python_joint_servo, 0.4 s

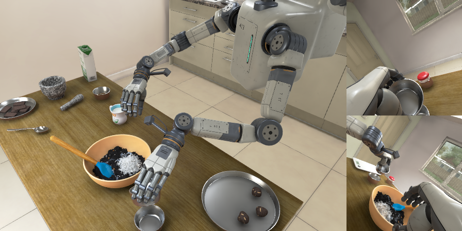R joints 49 36 -64 83 104 -28 -49, 519 3 165, 21 46 -87, 43 75 50, 52, tips 15 13 124, 21 80 126, 4 80 125, -12 81 121, -28 83 109. L joints 19 27 -21 90 -28 -70 80, 555 348 136, 42 27 -87, -52 -71 -47, 82, tips 15 1 124, 21 -96 125, 4 -96 125, -12 -90 121, -27 -91 108. Torso joints 613. Camera 611 830 732, -23 -79 -58, -96 27 1
right.servo_j([0.862, 0.623, -1.117, 1.448, 1.822, -0.491, -0.852])
right.gripper.move(0.052)
right.move_thumb(0.015, 0.013, 0.124)
right.move_index(0.021, 0.080, 0.126)
right.move_middle(0.004, 0.080, 0.125)
right.move_ring(-0.012, 0.081, 0.121)
right.move_little(-0.028, 0.083, 0.109)
left.servo_j([0.339, 0.478, -0.361, 1.566, -0.492, -1.218, 1.391])
left.gripper.move(0.082)
left.move_thumb(0.015, 0.001, 0.124)
left.move_index(0.021, -0.096, 0.125)
left.move_middle(0.004, -0.096, 0.125)
left.move_ring(-0.012, -0.090, 0.121)
left.move_little(-0.027, -0.091, 0.108)
torso.move(0.613)

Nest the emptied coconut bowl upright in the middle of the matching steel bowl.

right.servo_j([0.902, 0.761, -1.170, 1.634, 1.787, -0.454, -0.712])
right.move_thumb(0.016, 0.013, 0.124)
right.move_ring(-0.012, 0.081, 0.122)
left.servo_j([0.338, 0.480, -0.212, 1.509, -0.253, -1.166, 1.427])
left.gripper.move(0.067)
left.move_thumb(0.015, -0.012, 0.125)
left.move_index(0.021, -0.087, 0.126)
left.move_middle(0.004, -0.091, 0.125)
left.move_ring(-0.012, -0.089, 0.122)
